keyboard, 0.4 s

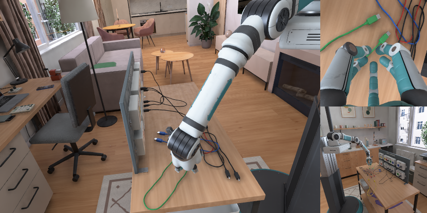R 55 552 556, 9 82 57, 90 18 -39, 26, tips 0 -21 147, 19 -6 147, 12 17 146, -12 17 147, -20 -6 147. Base. Camera 1410, -4 48 87, 100 9 0

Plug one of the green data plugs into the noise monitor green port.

> d13 f12 w30 i1 e4 x1
